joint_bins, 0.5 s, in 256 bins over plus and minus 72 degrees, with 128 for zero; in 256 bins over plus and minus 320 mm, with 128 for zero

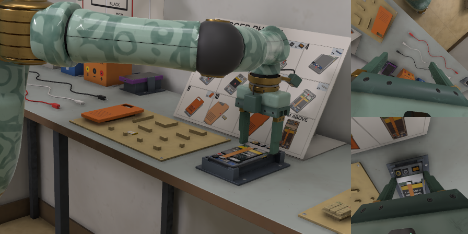R joints 102 59 -96 84 -121 99 -5, 560 -401 41, 0 0 -100, -1 -100 0, 72. L joints 149 44 -111 97 164 -121 114, 486 241 307, 0 -1 -100, -40 92 -1, 110. Torso joints 221. Camera -376 -1072 429, 68 68 -29, 71 -70 4

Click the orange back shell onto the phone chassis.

131 127 128 131 127 132 130 167 128 128 128 128 128 128 128 255 128
